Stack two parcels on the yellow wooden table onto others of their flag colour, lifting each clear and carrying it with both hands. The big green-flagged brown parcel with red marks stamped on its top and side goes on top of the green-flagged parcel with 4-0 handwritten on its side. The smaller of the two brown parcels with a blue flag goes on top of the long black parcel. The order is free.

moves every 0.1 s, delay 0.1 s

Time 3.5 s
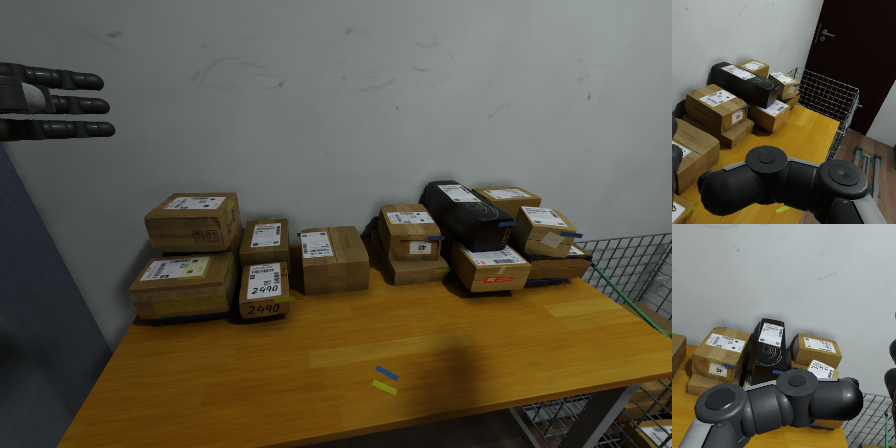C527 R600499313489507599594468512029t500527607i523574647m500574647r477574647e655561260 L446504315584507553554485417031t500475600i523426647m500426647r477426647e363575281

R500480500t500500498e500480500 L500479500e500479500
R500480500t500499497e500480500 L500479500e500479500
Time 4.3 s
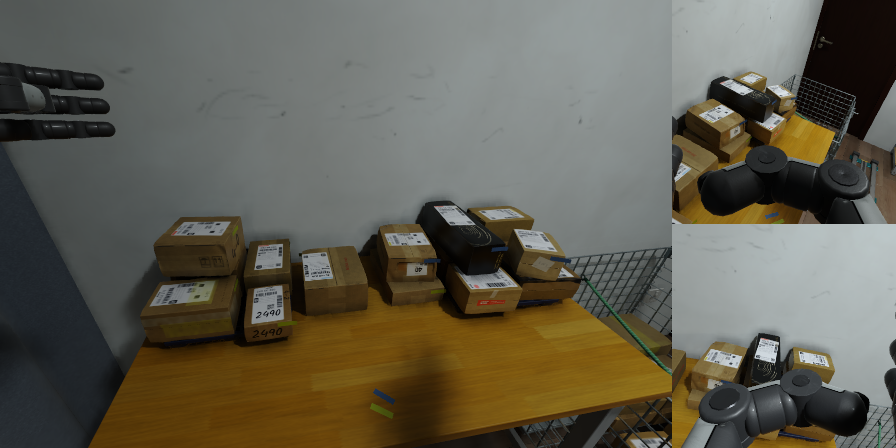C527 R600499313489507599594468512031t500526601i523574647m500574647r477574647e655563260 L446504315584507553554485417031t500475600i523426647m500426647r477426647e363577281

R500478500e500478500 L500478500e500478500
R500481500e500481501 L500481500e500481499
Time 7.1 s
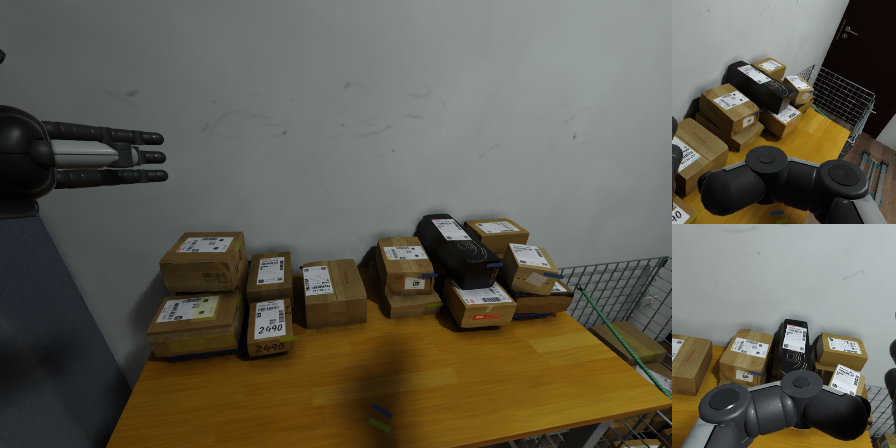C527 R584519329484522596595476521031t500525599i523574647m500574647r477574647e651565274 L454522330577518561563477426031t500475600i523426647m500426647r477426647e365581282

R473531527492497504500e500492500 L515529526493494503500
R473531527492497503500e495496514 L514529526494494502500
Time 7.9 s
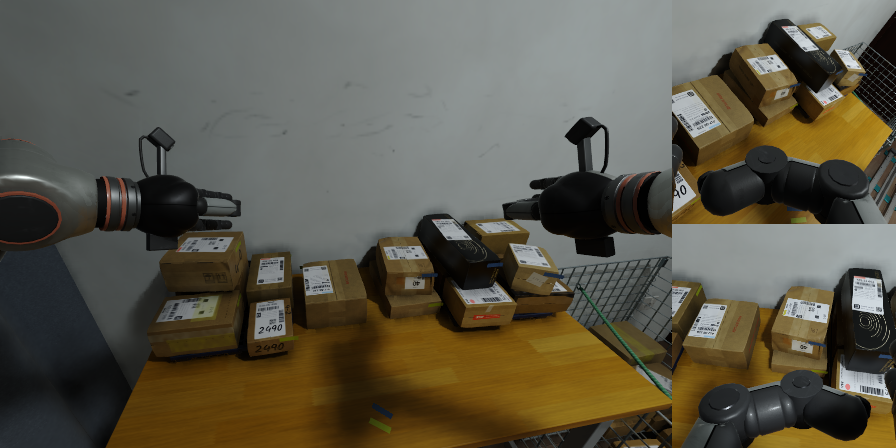C527 R562546351475543587595493531031t500525599i523574647m500574647r477574647e643570291 L466547352565536567576469443031t500475600i523426647m500426647r477426647e374584289

R474531529492497504500 L514530528493494503500
R475531529492498503500 L514530527493494502500e519507512
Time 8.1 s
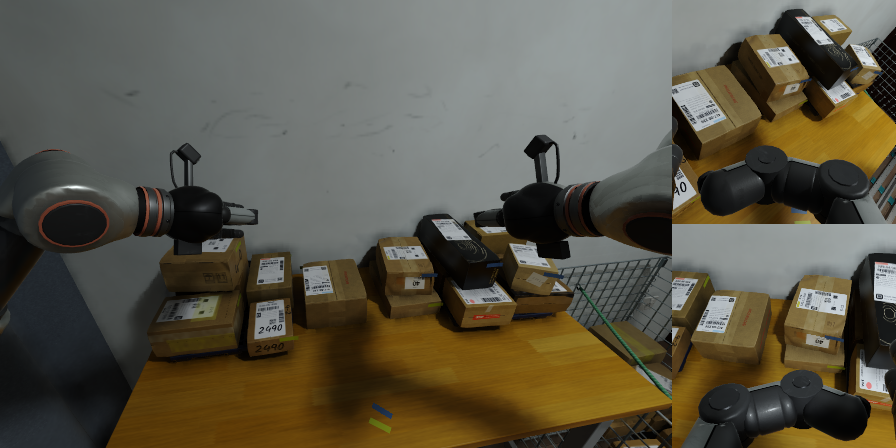C527 R554555359471549582594499534031t500525599i523574647m500574647r477574647e636577299 L470555359561542568579467449031t500475600i523426647m500426647r477426647e379586293

R474531529491498503500 L514530527493494502500e521507512
R474531529491498504500 L514531528494493503500
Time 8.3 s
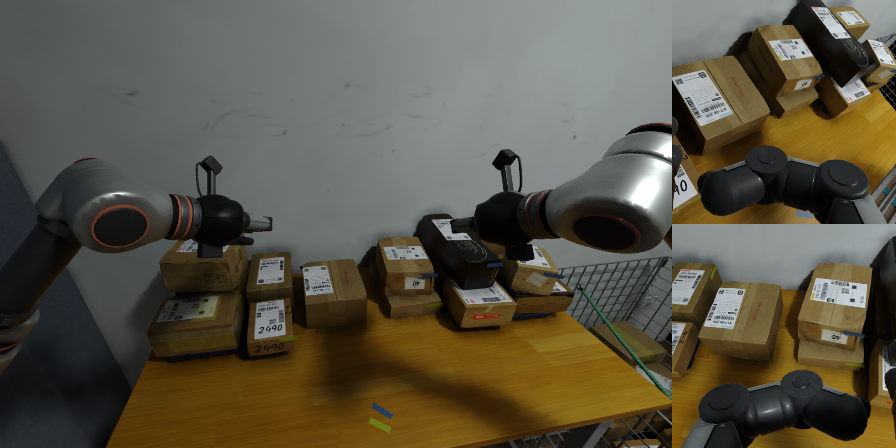C527 R549562365468554578593503536031t500525599i523574647m500574647r477574647e630581304 L473562365557546568582466454031t500475600i523426647m500426647r477426647e384587296

R474531529492498504500 L514531528494493503500
R475531530492498504500 L514531527493494503500
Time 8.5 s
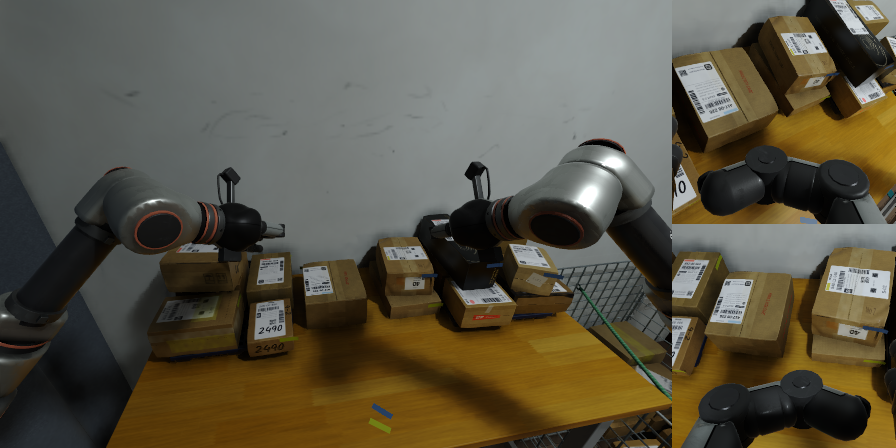C527 R543569372465558574593508537031t500525599i523574647m500574647r477574647e625585308 L476569372553551568585466460031t500475600i523426647m500426647r477426647e388588298

R475531530492497504500 L514531528493494502500
R475531530492497504500 L514531528493494502500
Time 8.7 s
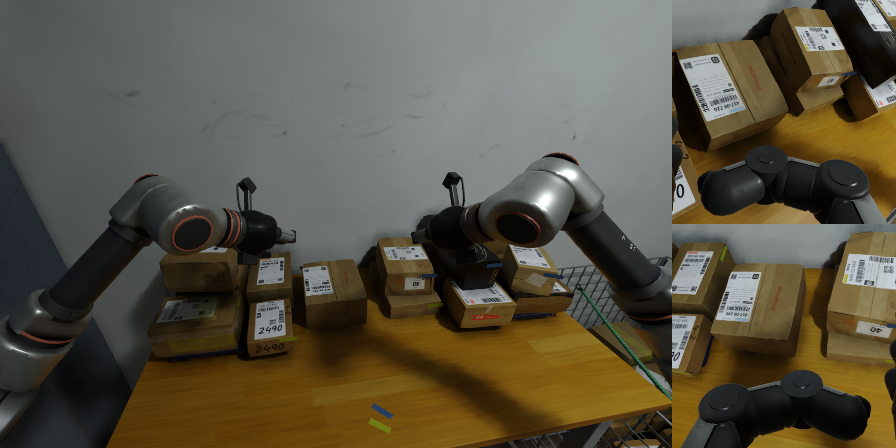C527 R537576378462562569592513538031t500525599i523574647m500574647r477574647e620589311 L479576378549555567587465465031t500475600i523426647m500426647r477426647e393589301

R475531530492498503500 L514531528493494502500
R475531531492498503500e471516514 L513532528493494503500
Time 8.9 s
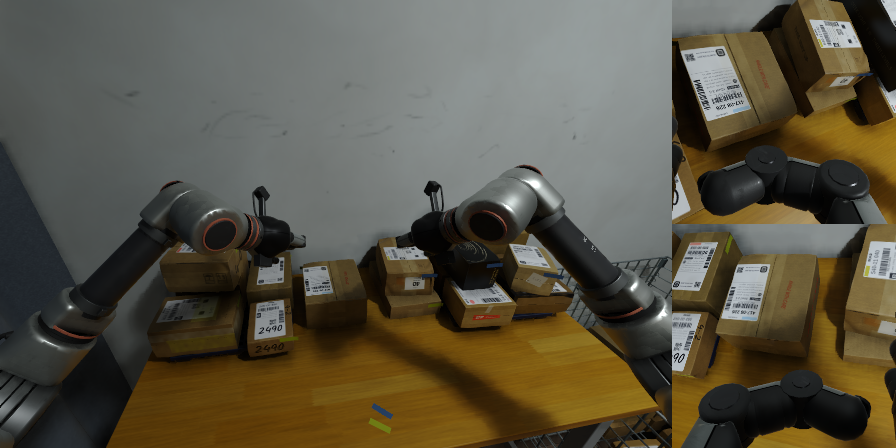C527 R531583385459565564590518539031t500525599i523574647m500574647r477574647e614592314 L483583384545560566589465471031t500475600i523426647m500426647r477426647e399589303

R475531531492498504500e469516513 L513532528494494503500
R475532531492498504500 L514531528494494502500
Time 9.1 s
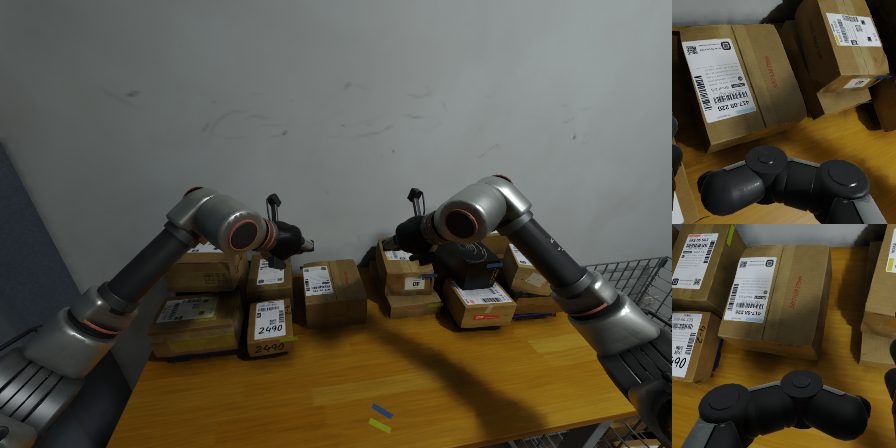C527 R525590391457568559589523539031t500525599i523574647m500574647r477574647e607595318 L485590390541564565591465477031t500475600i523426647m500426647r477426647e404589306

R475531531493498504500 L514531528494494502500
R478528528495499503500 L511528524495495502500
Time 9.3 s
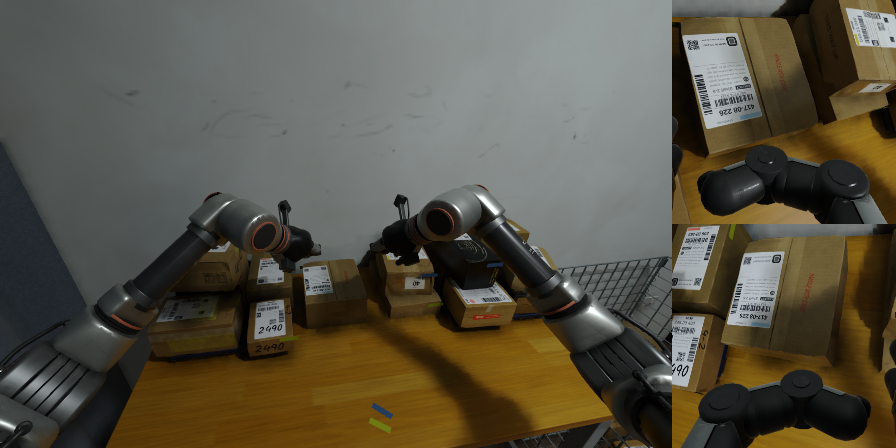C527 R520597398454571553588528539031t500525599i523574647m500574647r477574647e600597320 L488597396537568563592466482031t500475600i523426647m500426647r477426647e411589308

R482524523496500502500 L509523519497496501500
R487517517 L506516513
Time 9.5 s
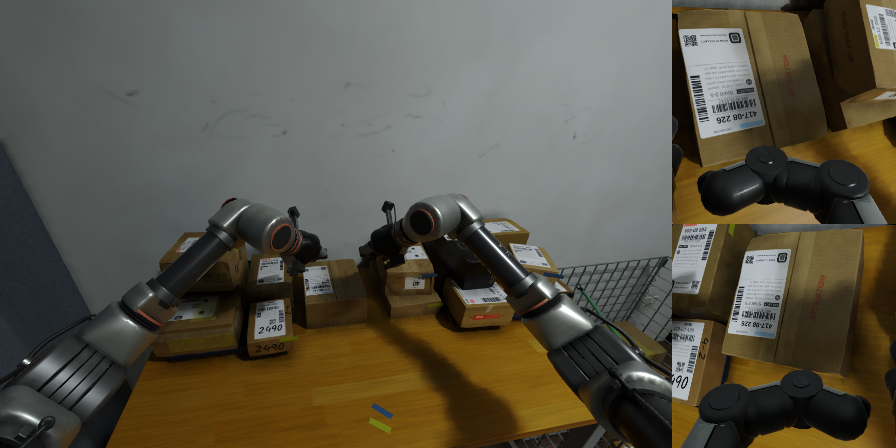C527 R515603404452572550587531539031t500525599i523574647m500574647r477574647e595598322 L490603401534571562593467487031t500475600i523426647m500426647r477426647e416589309

R491511512 L504511509500499500500
R496506506501500500500 L502506505
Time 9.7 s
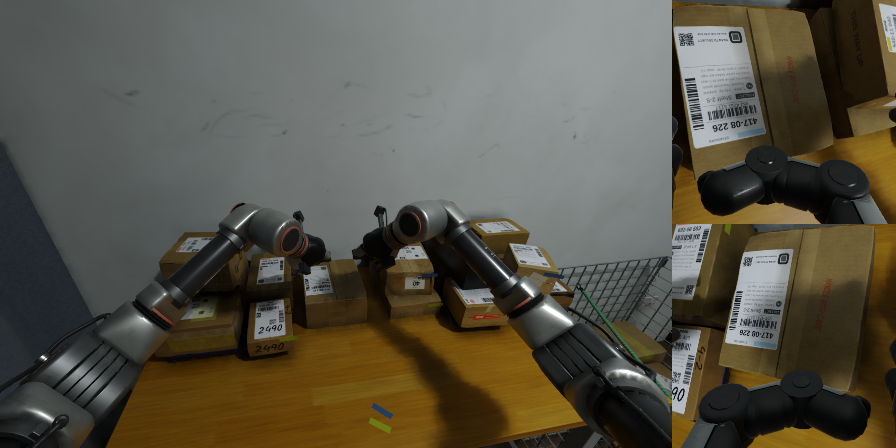C527 R512607407451572549587532538031t500525599i523574647m500574647r477574647e592598323 L492607404533571562593467488031t500475600i523426647m500426647r477426647e418589310

L502502501500500500500
hold
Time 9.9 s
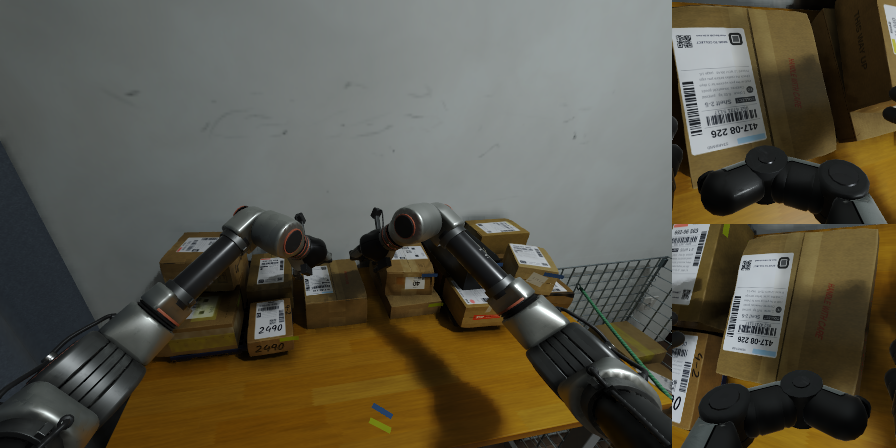C527 R511608408451572549586532539031t500525599i523574647m500574647r477574647e592598323 L492608405533571562594467488031t500475600i523426647m500426647r477426647e418589310

L500500500
R500500501
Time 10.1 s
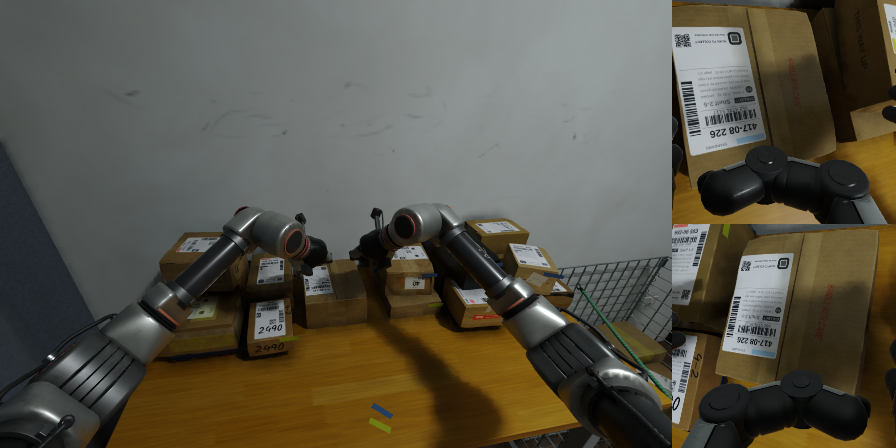C527 R511608408451572549586532539031t500525599i523574647m500574647r477574647e592598323 L492608405533571562594467488031t500475599i523426647m500426647r477426647e418589310

R499504504500500501500 L498504504
R498510509500499502500 L497509509500501499500
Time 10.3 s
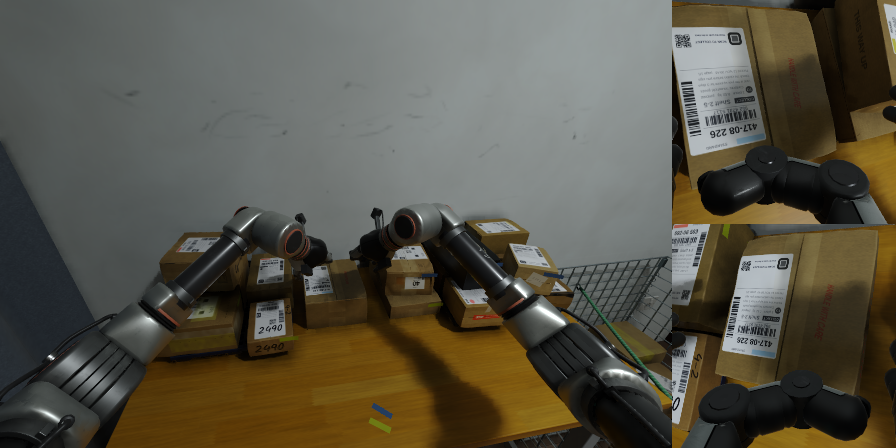C527 R511608408451572549586532539031t500525599i523574647m500574647r477574647e591599323 L492608405533571562594467488031t500475600i523426647m500426647r477426647e418589310

R497517513500498502500 L496517513
R497523516500498502500 L494524516500501498500
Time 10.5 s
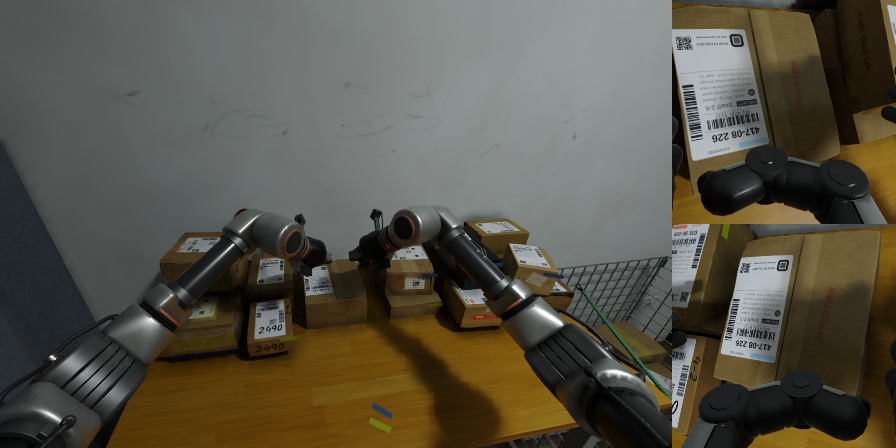C527 R511611411450571549585533540031t500525599i523574647m500574647r477574647e590600323 L491610407534571561593466487031t500475599i523426647m500426647r477426647e420590310

R497530515500499502500 L495530515
R498535511500499502500 L497535511e509515495
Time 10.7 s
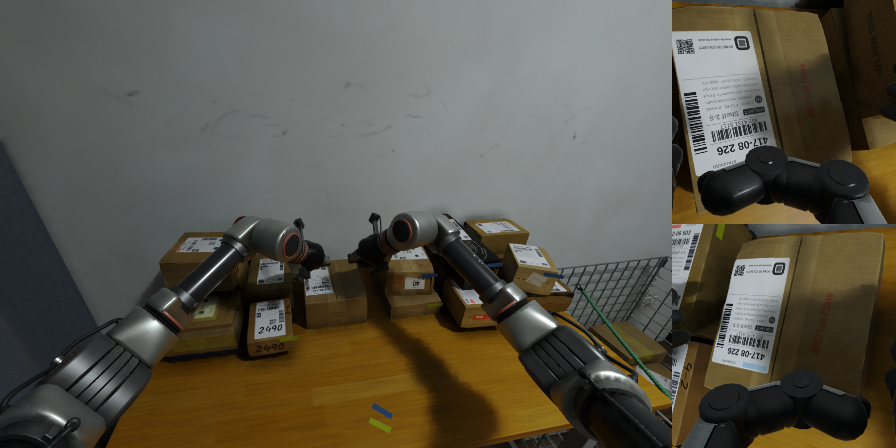C527 R510616414448571548584535541031t500525599i523574647m500574647r477574647e587601323 L490616411536571561593465487031t500475600i523426647m500426647r477426647e421592309

R500534508500500501500 L499534507
R500529506 L499529506501500500500
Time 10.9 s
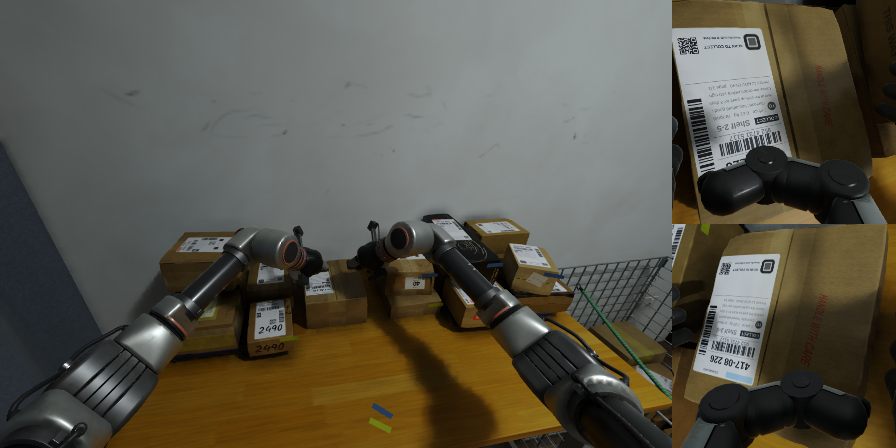C527 R510624416446570547584536542031t500525599i523574647m500574647r477574647e586604322 L490624413536571561592464486031t500475600i523426647m500426647r477426647e424595308

R499523504 L499523505
R499518503 L499518503
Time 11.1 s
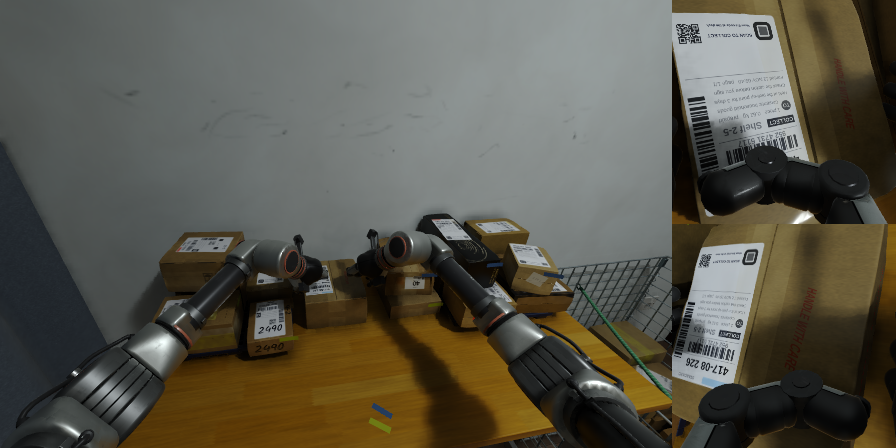C527 R509630417447570547584536541031t500525599i523574647m500574647r477574647e584606321 L489630414536571561592464486031t500475600i523426647m500426647r477426647e425596308

R496510501500500501500 L502510502500500499500
R491503499500499501500 L507503501500501498500
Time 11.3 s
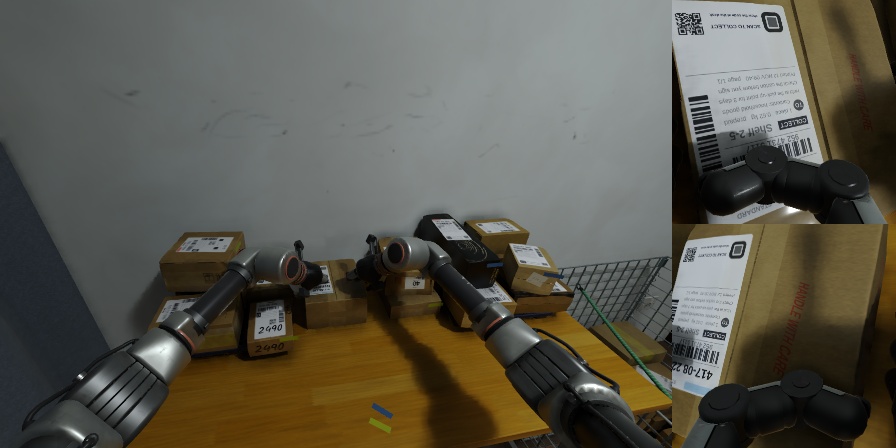C527 R509633418447570547584536541031t500525599i523574647m500574647r477574647e584606321 L489633415536570561592464486031t500475600i523426647m500426647r477426647e426597308

R488499498500499501500 L509500501
R488499497500499502500e492504499 L510499500501502498500
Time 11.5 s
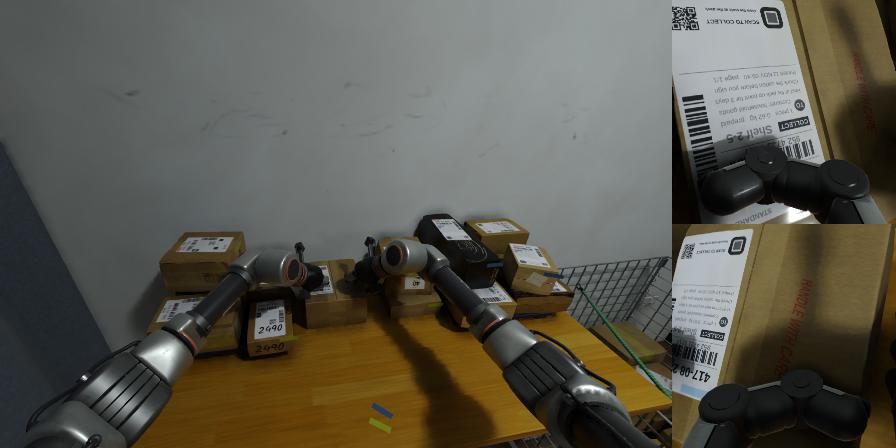C527 R507634418445570547583537542031t500525599i523574647m500574647r477574647e582607321 L491634415538570561592463485032t500475599i523425646m500425646r477425646e427597308

R490499497500498502500 L510499500
R489500497 L510499501
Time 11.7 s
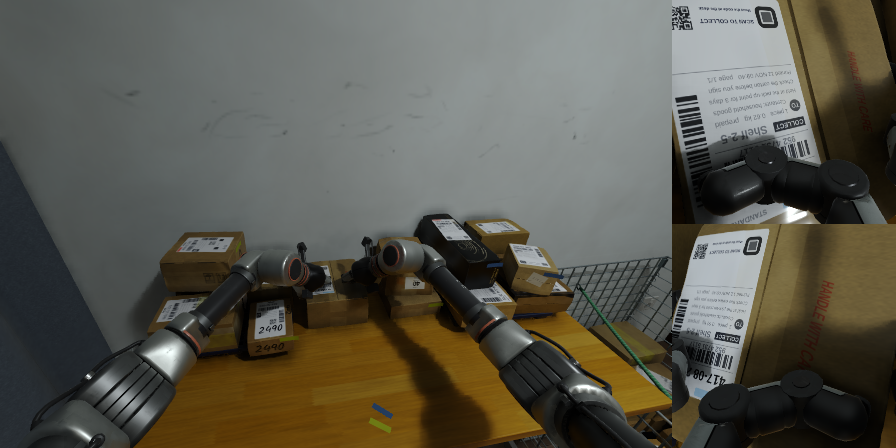C527 R505633418445569546583538542034t500525599i523577645m500577645r477577645e581607321 L492634415539569561591462485035t500475599i523423645m500423645r477423645e428597308

R489500498499499502500 L509499501500502498500
R490500498 L508499500t500500499
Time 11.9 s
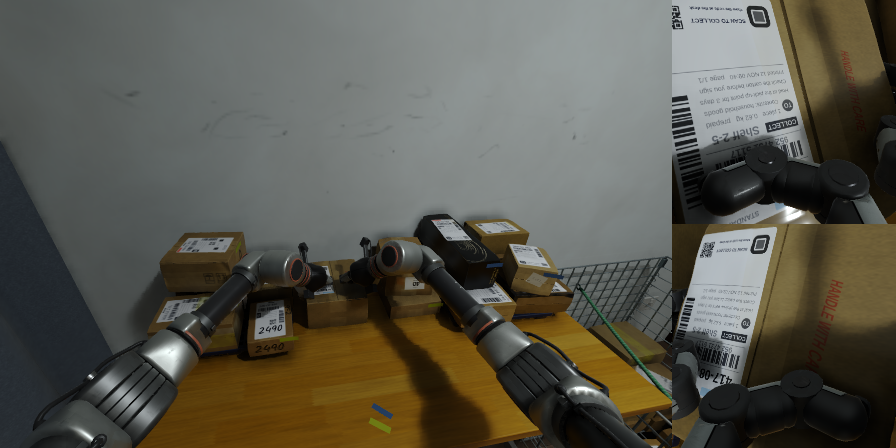C527 R504634417445569546582537543038t500525599i523581644m500580644r477580644e581608321 L493634416539569561591463485038t500475599i523419644m500419644r477419644e429597308

Rt500499500
R493500498500498502500t500499499 Lt500501499
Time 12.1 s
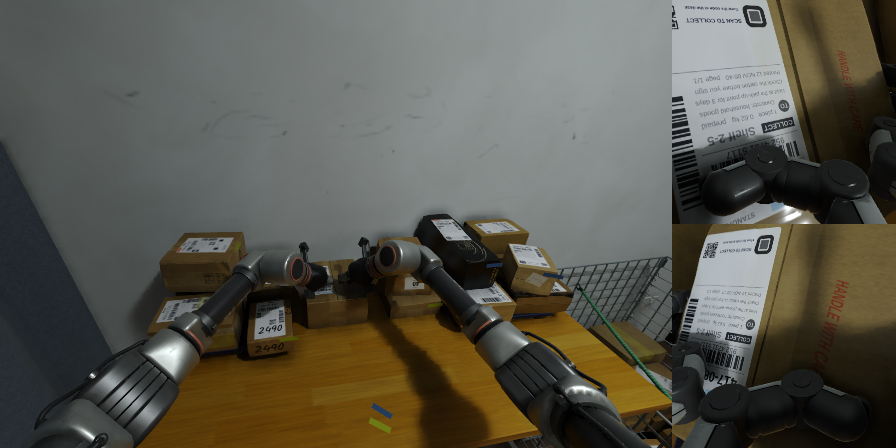C527 R503633417445569546582538542040t500525599i523583643m500583643r477583643e580607321 L493634416539569560591462484040t500475599i523418643m500418643r477418643e429597308

hold
hold
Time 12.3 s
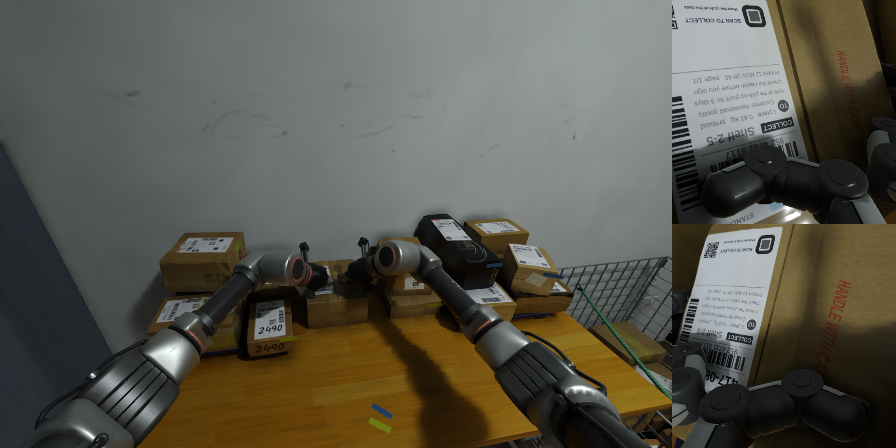C527 R503633417445569546582537543041t500525598i523583642m500583642r477583642e580608321 L494634416539569560591462484040t500475598i523418643m500418643r477418643e429597308

R493494499 L507494500
R493487499 L506487500
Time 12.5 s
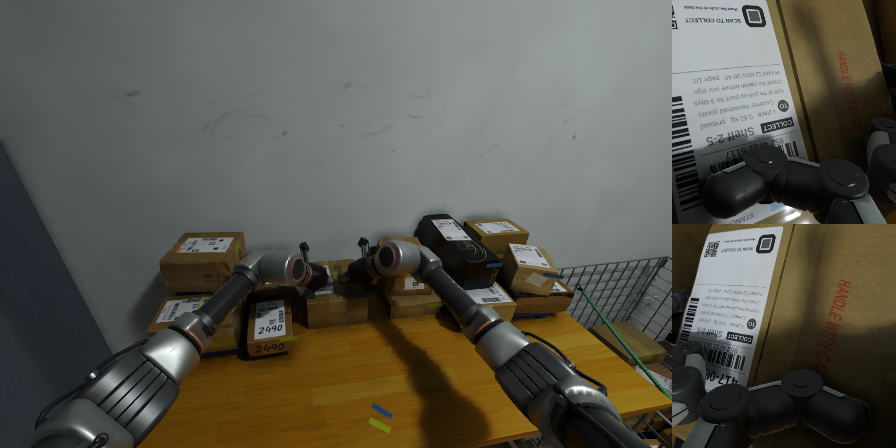C527 R503633417445569546582537543042t500524598i523583642m500583642r477583642e580607321 L494634416539570560591462485041t500476598i523418643m500418643r477418643e429596308

R494476499 L506475500
R494466497 L507464499
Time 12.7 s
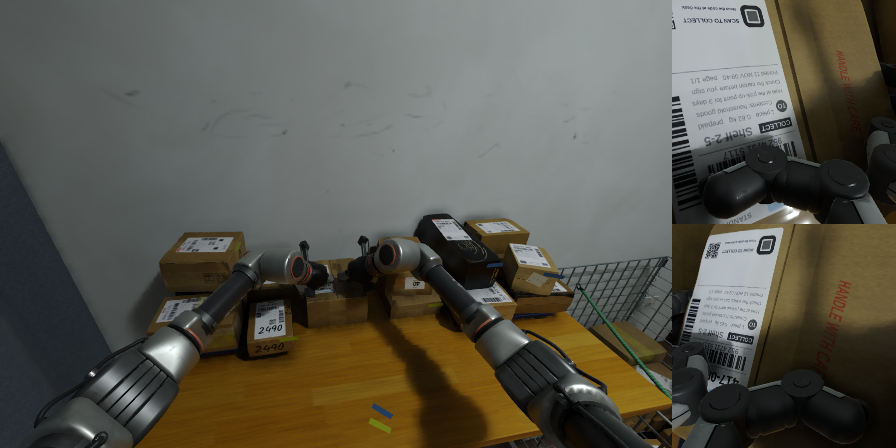C527 R503631417444569546582538542042t500524598i523583642m500583642r477583642e581605322 L494631415539570560591462485041t500476598i523417642m500417642r477417642e428595308

R494454497 L507453498
R493446497500498502500 L505446498
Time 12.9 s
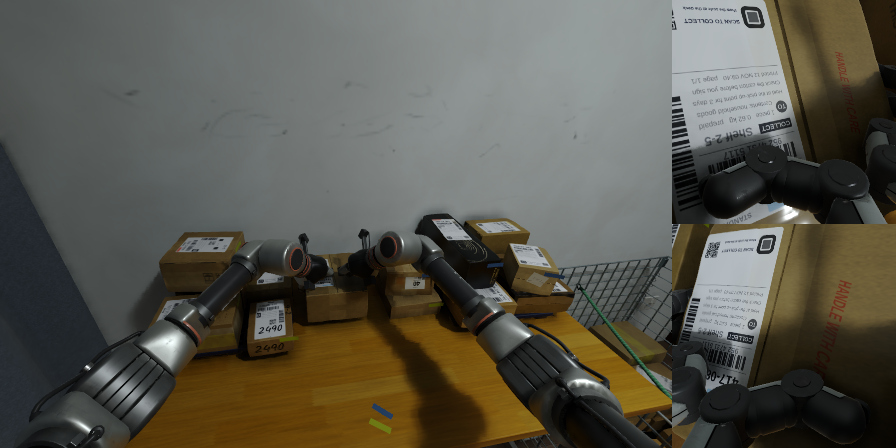C527 R503623417444569546582538542042t500524598i523583642m500583642r477583642e582602324 L494623415539569560591462485042t500476598i523417642m500417642r477417642e427591310

R488443497e492477513 L500443498e496479506
R481445495500499502500 L493444497501503498500
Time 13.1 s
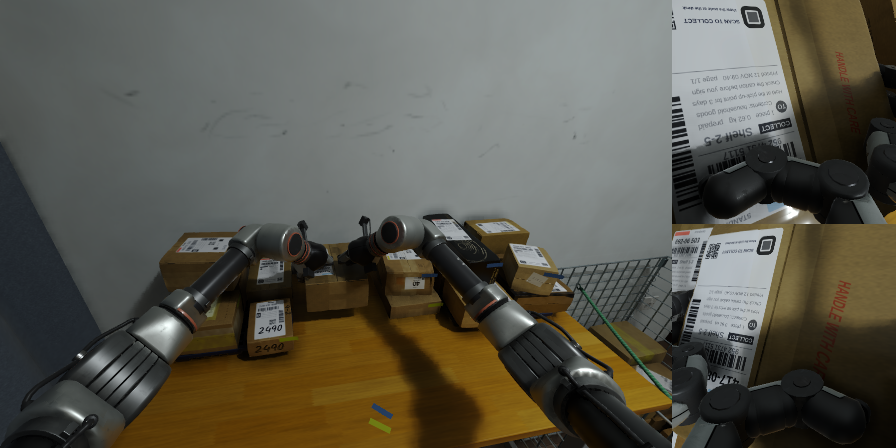C527 R503611417444569546582539542042t500524598i523583642m500583642r477583642e581597326 L493612415539569560591462485042t500476598i523417642m500417642r477417642e425586311

R470449492500500502500 L482449494501504498500
R460454490500501501500 L472454492501505499500
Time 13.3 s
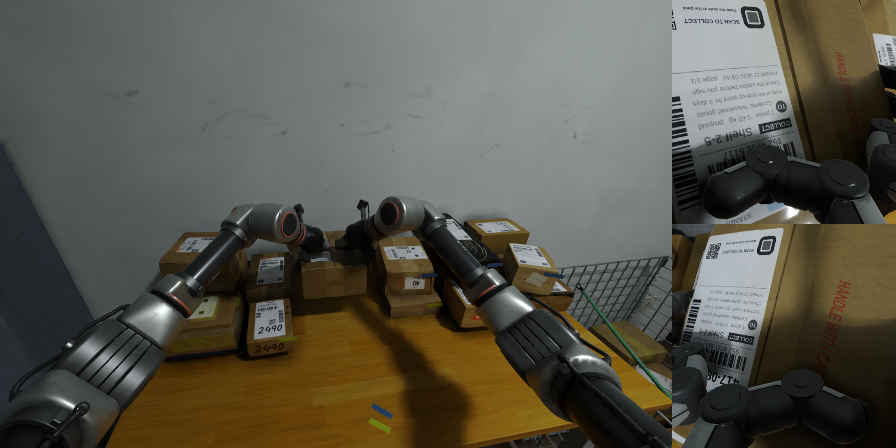C527 R500603416444569546582539541042t500524598i523583642m500583642r477583642e579594328 L491603415540569560591462484042t500476598i523417642m500417642r477417642e424584312

R454458489501501501500 L467458491501505499500
R453460489501501501500 L465459491501506498500
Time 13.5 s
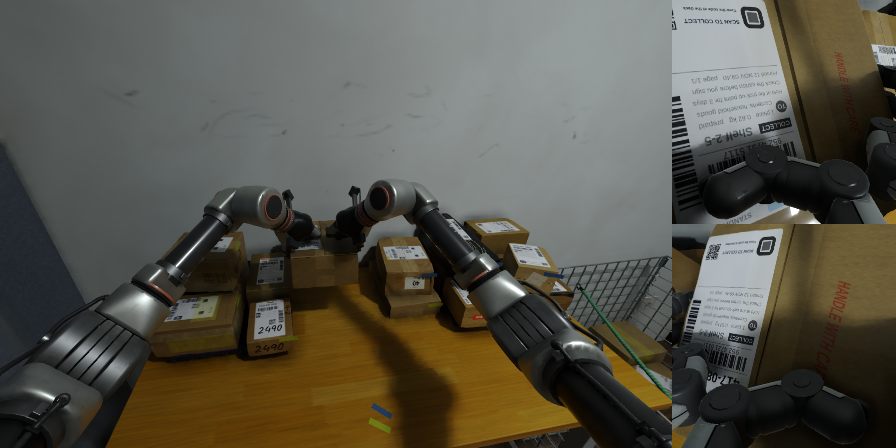C527 R493593415445569547583539540042t500524598i523583642m500583642r477584642e575588331 L484594413541569560591462482042t500476598i523417642m500417642r477417642e418581312

R454460488500501501500 L466460490500506498500
R455460488500502502500 L467460490500505499500
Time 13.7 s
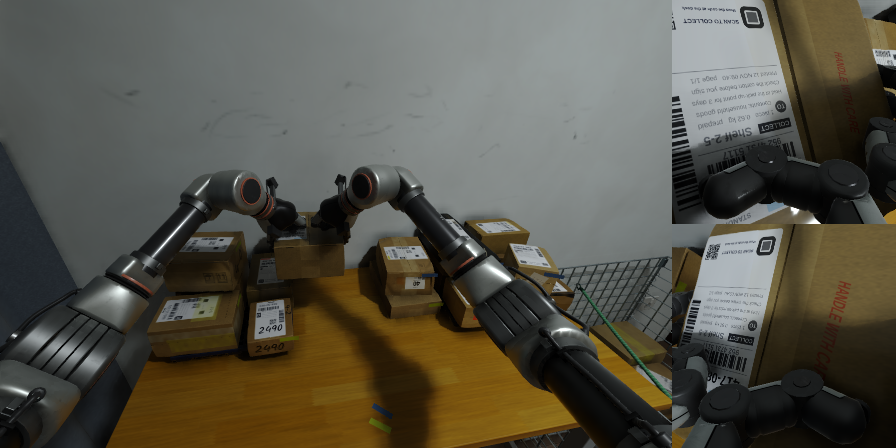C527 R482583412447569549584538537042t500524598i523583642m500583642r477584642e566580334 L473584411543569558590461479042t500476598i523417642m500417642r477416642e409576311

R459464489501501502500e466477504 L471464491501505499500
R464470490501500501500 L476469493501505499500
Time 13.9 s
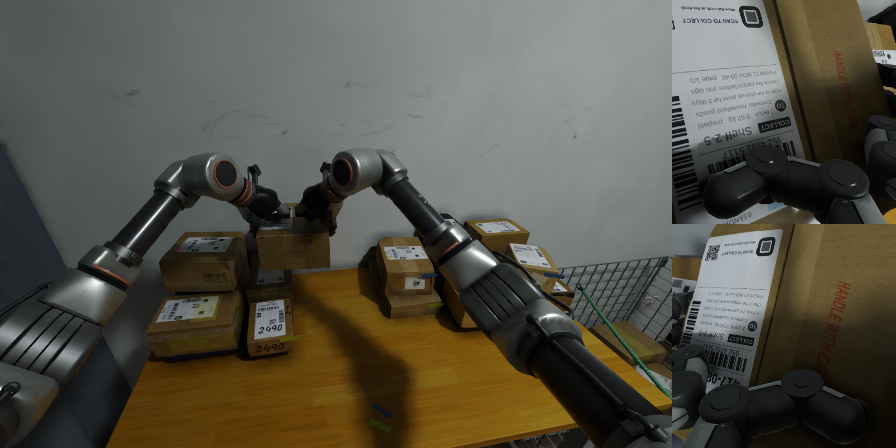C527 R474575410448569550585539535042t500524598i523583642m500584642r477584642e559574335 L465576409544569557589461478042t500476598i523416642m500416642r477416642e404573310

R471476492501500501500 L483477494
R479482494500500502500 L490482496501504499500
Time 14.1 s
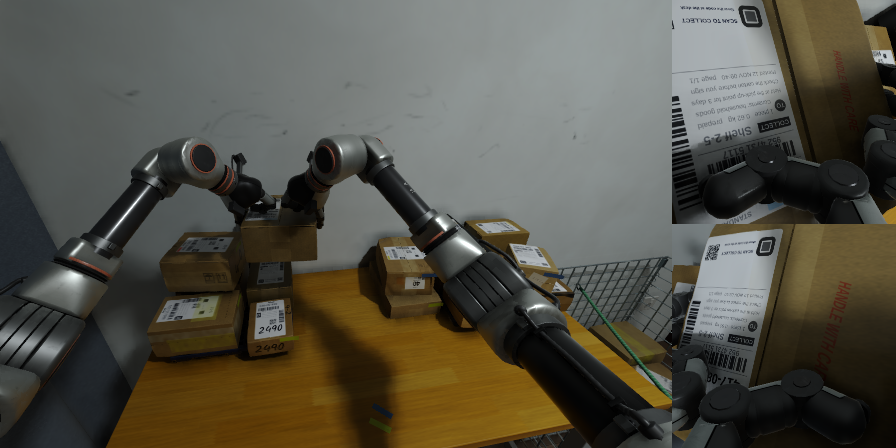C527 R468570409449569551586538534042t500524598i523584642m500584642r477584642e555570335 L459570408545569556589462476042t500476598i523416642m500416642r477416642e402570309

R487490495 L498489497
hold
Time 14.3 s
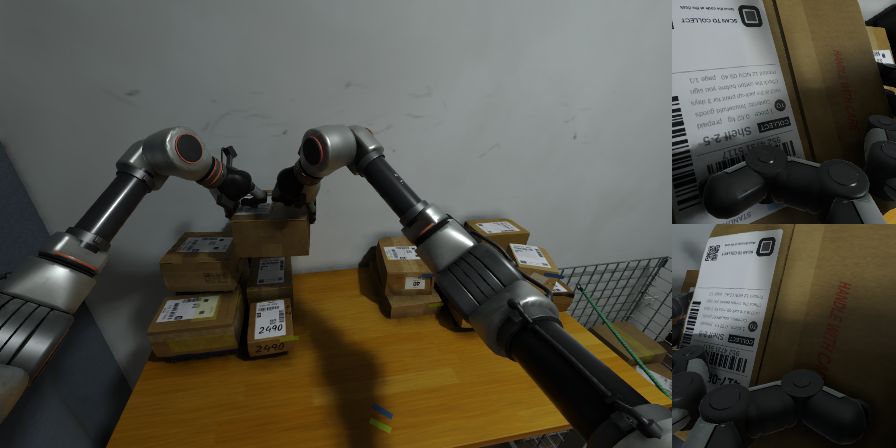C527 R465567408449569551586539533042t500524598i523584642m500584642r477584642e553568335 L456568408546569556589462475042t500476598i523416642m500416642r477416642e401569309

hold
R495498498501498501500
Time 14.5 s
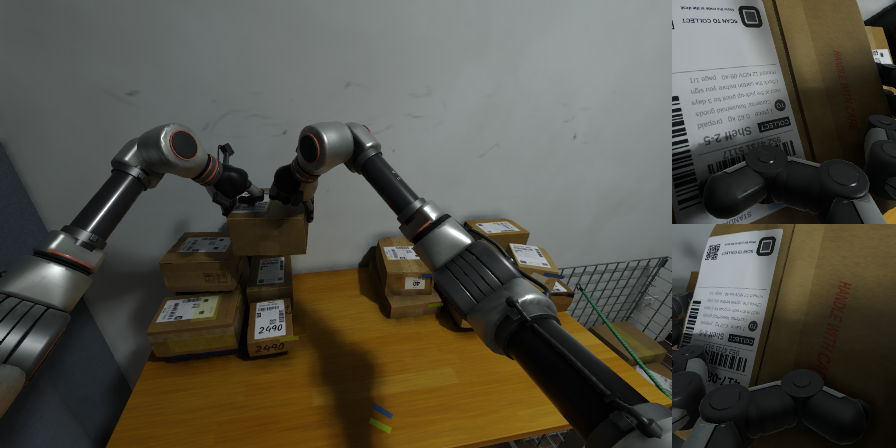C527 R465567408449569551586539533042t500524598i523584642m500584642r477584642e552568335 L456567408546569556589462474042t500476598i523416642m500416642r477416642e400569309

B500501500
B500509500
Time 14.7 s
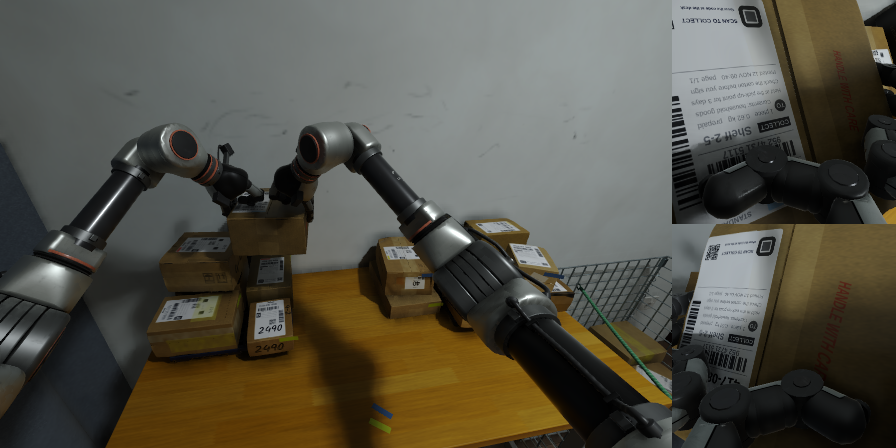C527 R465567408450569552586538533042t500524598i523584642m500584642r477584642e552568335 L456567408546569556589462474042t500476598i523416642m500416642r477416642e400569309

B500523500
B500538500
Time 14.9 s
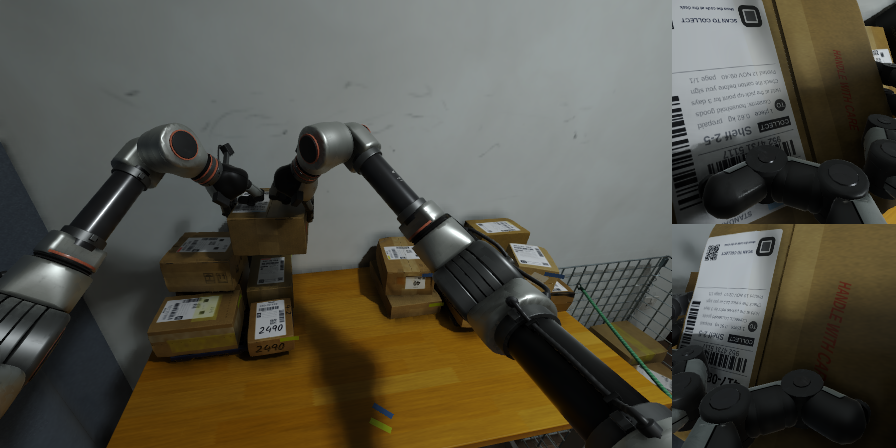C527 R465567408449569552586539533042t500524598i523584642m500584642r477584642e551568335 L455567408546569556589462474042t500476598i523416642m500416642r477416642e400569309

B499549500
B499555500
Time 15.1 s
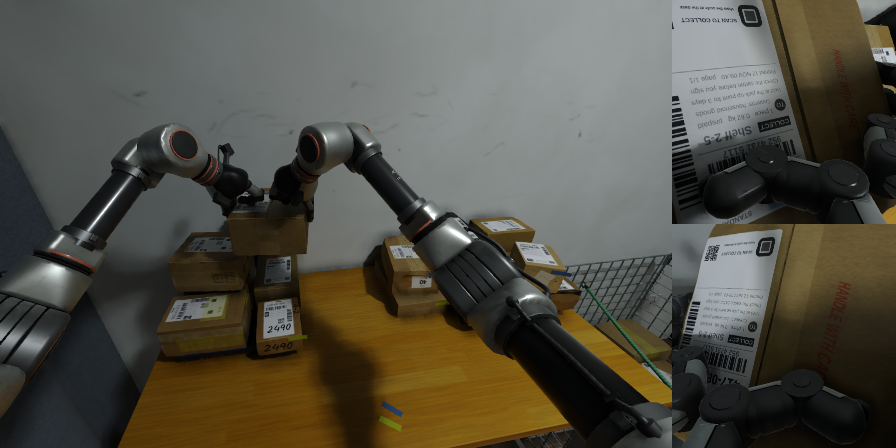C527 R465567408449569552586539533042t500524598i523584642m500584642r477584642e551568335 L455567407546569556589462474042t500476598i523416642m500416642r477416642e399569308

B500554500
B500548500
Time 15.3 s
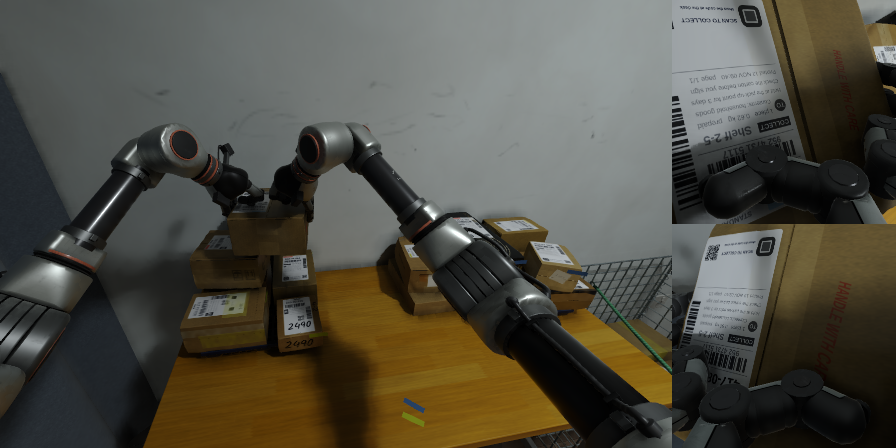C527 R465567408450569552586538533042t500524598i523584642m500584642r477584642e553568335 L456567408546569556589461474042t500476598i523416642m500416642r477416642e401569309

R497498498 B499537500
B499523500
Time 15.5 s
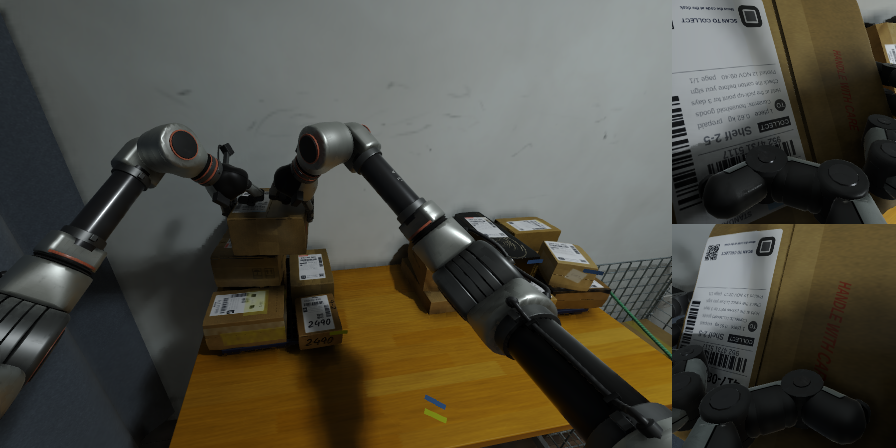C527 R465567408450569552586538533042t500524598i523584642m500584642r477584642e552568334 L456567408546569556589461474042t500476598i523416642m500416642r477416642e400569308

hold
hold
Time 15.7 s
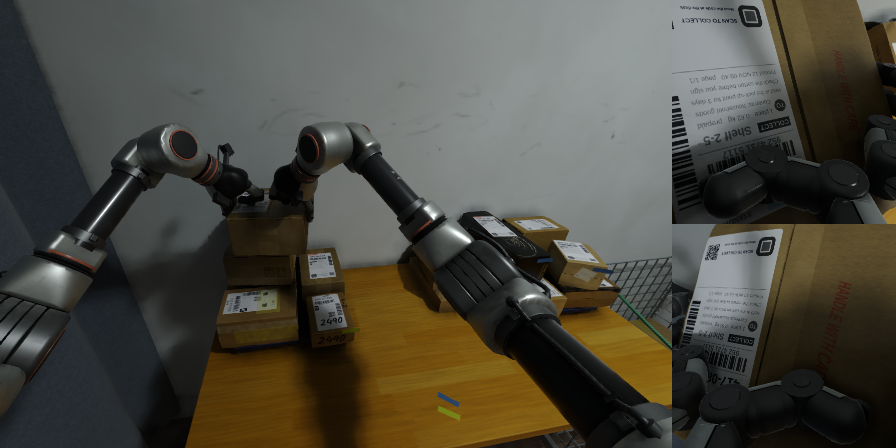C527 R465567408450569552586538533042t500524598i523584642m500584642r477584642e554568335 L456567408546569556589461474042t500476598i523416642m500416642r477416642e402569309

hold
hold
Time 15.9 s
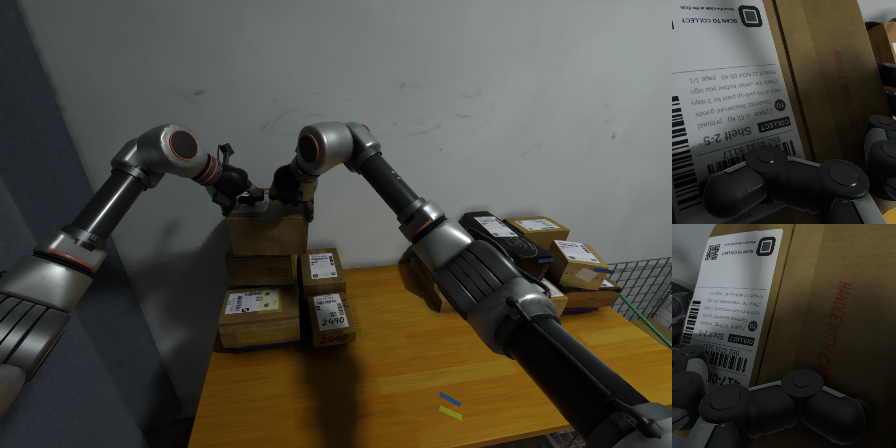C527 R465567408450569552586538533042t500524598i523584642m500584642r477584642e553568335 L456567408546569556589461474042t500476598i523416642m500416642r477416642e401569309

hold
hold
